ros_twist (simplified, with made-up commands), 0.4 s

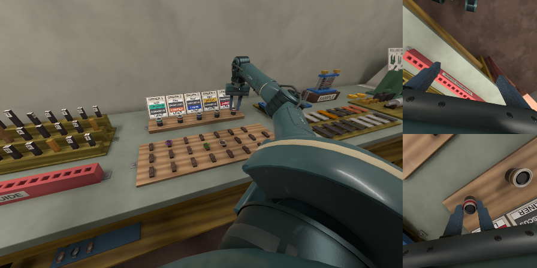R 408 -673 37, 0 0 -100, 78 63 0, 27. L 427 196 207, 0 0 -100, 0 100 0, 110. Base. Head -48 35. Camera 89 -65 332, 55 -60 -57, -74 -67 0

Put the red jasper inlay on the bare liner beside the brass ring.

right_twist: {linear: {x: 0.001, y: 0.000, z: -0.005}, angular: {x: 0.01, y: -0.01, z: 0.00}}
right_gripper: {position: 0.038}
left_twist: {linear: {x: 0.000, y: 0.000, z: 0.000}, angular: {x: 0.00, y: 0.00, z: 0.00}}
left_gripper: {position: 0.110}
cmd_vel: {linear: {x: 0.000, y: 0.000}, angular: {z: 0.000}}
head: {pan: 0.00, tilt: 0.00}
